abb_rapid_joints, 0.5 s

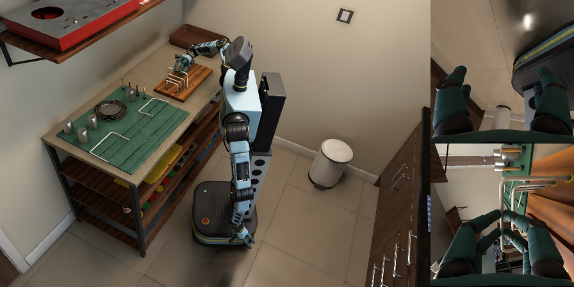R joints 79 94 -116 58 8 97 -121, 357 -519 976, 46 87 -16, -11 -12 -99, 0, tips 19 -8 131, 19 9 131, -19 8 131, -19 -8 130. L joints -13 33 -75 44 -124 17 -21, -64 328 419, -31 -5 -95, 70 -68 -19, 112, tips 19 66 131, 19 -66 131, -19 -66 131, -19 66 131. Torso joints 683. Base. Camera 292 1220 2128, -9 -69 -72, -99 3 10
T_ROB_R: MoveAbsJ [78.6,93.6,-116.4,57.7,7.7,97.5,-120.8], vmax, fine, tool0;
T_ROB_R: g_MoveTo 0.3;
T_ROB_R: Set_thumb [18.6,-7.8,130.6];
T_ROB_R: Set_index [18.6,8.6,130.6];
T_ROB_R: Set_middle [-18.6,8.3,130.7];
T_ROB_R: Set_ring [-18.6,-8.1,130.4];
T_ROB_L: MoveAbsJ [-12.7,33.0,-75.0,43.6,-123.5,17.0,-20.6], vmax, fine, tool0;
T_ROB_L: g_MoveTo 111.7;
T_ROB_L: Set_thumb [18.6,66.1,131.0];
T_ROB_L: Set_index [18.6,-66.1,131.0];
T_ROB_L: Set_middle [-18.6,-66.1,131.0];
T_ROB_L: Set_ring [-18.6,66.1,131.0];
Set_torso [683.1];
Set_base [0.0,0.0,0.0];

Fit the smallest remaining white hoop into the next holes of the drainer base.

T_ROB_R: MoveAbsJ [78.8,94.4,-115.6,59.5,5.2,95.2,-120.7], vmax, fine, tool0;
T_ROB_R: g_MoveTo 0.0;
T_ROB_R: Set_thumb [18.6,1.9,126.4];
T_ROB_R: Set_index [18.6,-9.2,121.7];
T_ROB_R: Set_middle [-18.6,-8.6,121.8];
T_ROB_R: Set_ring [-18.6,8.3,122.0];
Set_base [0.0,-0.1,0.0];
